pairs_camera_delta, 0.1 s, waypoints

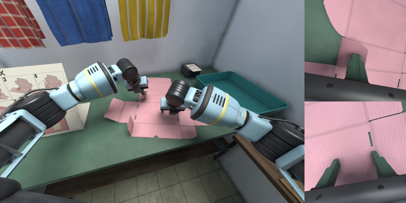R 96 51 558, 3 40 92, 100 4 -4, 69. L -56 -53 613, 24 39 89, 97 -13 -21, 0. Base. Head 7 44. Camera 1221, 0 -72 -69

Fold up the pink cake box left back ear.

R: position x=+0 y=+6 z=+6 rotation rx=-1.2 ry=-0.3 rz=-0.8 grip=+1 | L: position x=+12 y=+18 z=+19 rotation rx=-0.6 ry=+5.4 rz=-5.6 grip=+1 | base forward=+0 left=+1 turn_left=+0.0 | head pan=-0.1 tilt=-0.5
